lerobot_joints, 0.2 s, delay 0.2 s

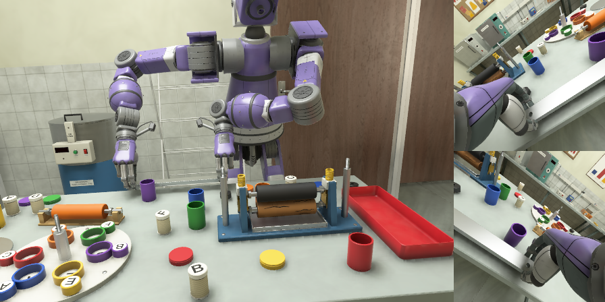R joints 110 118 -129 123 43 -20 31, 264 -441 840, 0 0 -100, 100 0 0, 26, tips 15 26 124, 24 68 125, 6 68 125, -10 43 55. L joints 84 -10 -111 111 28 -109 123, 264 -148 843, -1 0 -100, -100 0 1, 26, tips 15 -27 124, 23 -68 125, 6 -68 125, -11 -43 55. Torso joints 455. Base. Camera 1190 -167 1190, -96 4 -28, 6 100 -5
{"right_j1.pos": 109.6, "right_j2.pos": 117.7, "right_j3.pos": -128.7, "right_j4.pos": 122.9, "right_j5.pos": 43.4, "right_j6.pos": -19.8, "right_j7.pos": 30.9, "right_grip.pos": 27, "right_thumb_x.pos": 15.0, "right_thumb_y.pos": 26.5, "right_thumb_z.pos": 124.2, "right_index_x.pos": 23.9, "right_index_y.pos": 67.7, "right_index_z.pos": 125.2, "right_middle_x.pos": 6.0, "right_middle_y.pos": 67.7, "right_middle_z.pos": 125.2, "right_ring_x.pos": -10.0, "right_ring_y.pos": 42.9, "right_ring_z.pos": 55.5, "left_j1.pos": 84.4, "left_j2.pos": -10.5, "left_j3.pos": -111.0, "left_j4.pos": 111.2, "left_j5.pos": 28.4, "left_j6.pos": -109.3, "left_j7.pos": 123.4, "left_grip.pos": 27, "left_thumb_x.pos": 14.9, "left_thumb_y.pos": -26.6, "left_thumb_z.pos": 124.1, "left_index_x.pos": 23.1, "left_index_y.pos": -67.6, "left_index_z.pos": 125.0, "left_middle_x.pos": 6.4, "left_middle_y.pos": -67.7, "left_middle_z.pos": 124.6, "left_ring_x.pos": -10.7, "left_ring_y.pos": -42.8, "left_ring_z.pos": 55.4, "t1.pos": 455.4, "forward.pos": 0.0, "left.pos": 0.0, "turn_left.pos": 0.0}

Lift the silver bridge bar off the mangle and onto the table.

{"right_j1.pos": 116.4, "right_j2.pos": 116.5, "right_j3.pos": -137.4, "right_j4.pos": 119.5, "right_j5.pos": 37.9, "right_j6.pos": -18.6, "right_j7.pos": 33.8, "right_grip.pos": 12, "right_thumb_x.pos": 17.1, "right_thumb_y.pos": 53.1, "right_thumb_z.pos": 115.1, "right_index_x.pos": 22.2, "right_index_y.pos": 53.9, "right_index_z.pos": 121.2, "right_middle_x.pos": 6.0, "right_middle_y.pos": 55.7, "right_middle_z.pos": 120.2, "right_ring_x.pos": -10.0, "right_ring_y.pos": 42.2, "right_ring_z.pos": 56.0, "left_j1.pos": 77.7, "left_j2.pos": -8.2, "left_j3.pos": -110.7, "left_j4.pos": 108.1, "left_j5.pos": 20.5, "left_j6.pos": -108.1, "left_j7.pos": 118.6, "left_grip.pos": 12, "left_thumb_x.pos": 16.9, "left_thumb_y.pos": -55.6, "left_thumb_z.pos": 113.1, "left_index_x.pos": 21.5, "left_index_y.pos": -52.9, "left_index_z.pos": 120.3, "left_middle_x.pos": 5.8, "left_middle_y.pos": -53.5, "left_middle_z.pos": 119.4, "left_ring_x.pos": -10.8, "left_ring_y.pos": -42.8, "left_ring_z.pos": 55.3, "t1.pos": 455.5, "forward.pos": -0.1, "left.pos": -0.1, "turn_left.pos": 0.0}
